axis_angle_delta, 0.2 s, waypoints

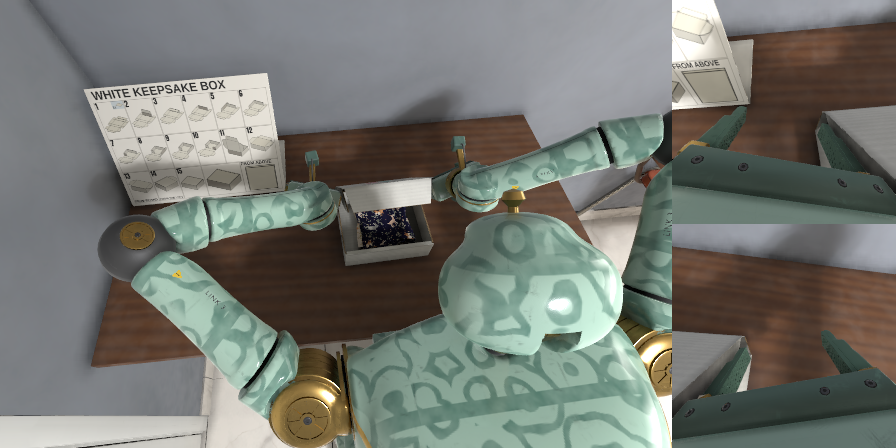R 597 -112 88, 70 0 -71, 22 -95 22, 97. L 596 206 89, 69 0 -73, -23 -95 -22, 97. Base. Camera 108 195 764, 50 -4 -87, -13 -99 -2

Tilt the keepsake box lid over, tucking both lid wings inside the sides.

right position: -0.2 0.2 -0.1; rotation: -0.84 0.27 -0.47 0.2; gripper: 9.8
left position: -0.2 -0.2 -0.2; rotation: 0.08 0.16 -0.98 0.2; gripper: 9.8
